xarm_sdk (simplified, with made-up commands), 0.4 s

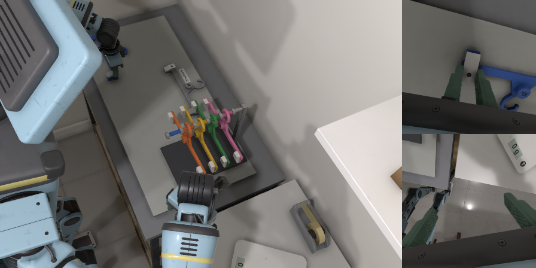R 376 -301 1080, 0 1 -100, 43 -91 -1, 110. L 405 429 829, 0 0 -100, -2 100 0, 20. Base. Camera 188 -583 2072, 28 43 -86, 90 -42 8
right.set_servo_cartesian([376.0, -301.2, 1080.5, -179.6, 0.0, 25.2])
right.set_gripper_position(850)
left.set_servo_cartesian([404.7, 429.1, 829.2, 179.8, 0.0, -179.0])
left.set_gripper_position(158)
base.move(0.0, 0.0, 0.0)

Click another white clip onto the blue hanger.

left.set_servo_cartesian([403.9, 429.2, 811.1, 179.8, 0.1, -179.0])
left.set_gripper_position(0)
base.move(0.0, 0.1, 0.0)
